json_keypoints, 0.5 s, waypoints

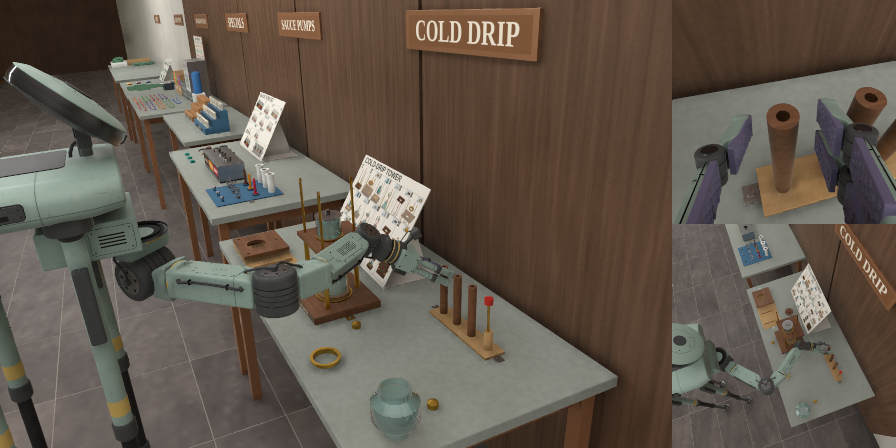R 971 -126 137, 83 -22 -50, -26 -97 0, 50. Base. Camera 212 -1287 854, 34 86 -38, 92 -39 -7
{"arm": {"points": [870.9, -99.2, 197.9, 980.1, -92.0, 137.4, 962.1, -159.7, 137.5]}, "base": [0.0, 0.0, 0.000]}

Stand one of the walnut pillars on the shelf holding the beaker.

{"arm": {"points": [876.3, -101.6, 193.7, 980.8, -112.2, 133.5, 972.4, -144.1, 133.5]}, "base": [0.2, -0.3, 0.000]}
